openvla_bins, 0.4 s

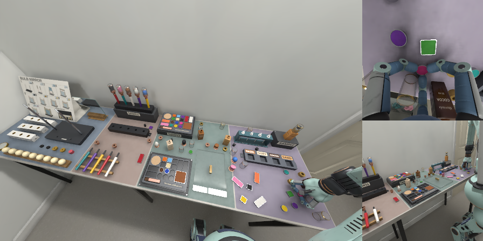R 602 376 613, -1 66 75, 36 -70 62, 22, tips 0 -20 132, 15 9 131, -17 10 132. Base. Camera 713, 0 -66 -75

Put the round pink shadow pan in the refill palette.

128 128 128 128 128 128 10 128 130 128 127 127 129 129 128 129 128 128 128
